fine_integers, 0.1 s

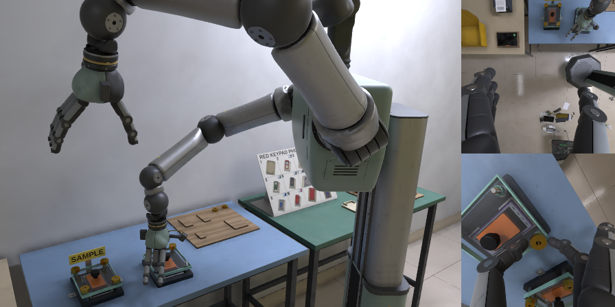R 549 -132 846, 0 -1 -100, 6 100 -1, 30, tips 0 -25 144, 23 94 137, 0 23 146, -23 94 137. L 591 259 1387, 20 -17 -97, -87 -49 -9, 126, tips 0 76 145, 23 -74 147, 0 -74 147, -23 -74 147. Base. Camera 337 1012 1588, -2 -96 -29, -100 1 1
54902,-13202,84564,-921,-31380,116,3049,0,-2486,14428,2303,9399,13650,0,2332,14637,-2303,9377,13666,59133,25883,138674,26410,-15688,3972,12610,0,7574,14486,2303,-7409,14653,0,-7409,14653,-2303,-7409,14653,0,0,0

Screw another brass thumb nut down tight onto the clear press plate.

54900,-13198,84578,7109,-30502,164,3226,0,-2500,14420,2303,9855,13300,0,2377,14633,-2303,9838,13312,59144,25881,138671,26419,-15694,3948,12610,0,7574,14486,2303,-7409,14653,0,-7409,14653,-2303,-7409,14653,1,1,2
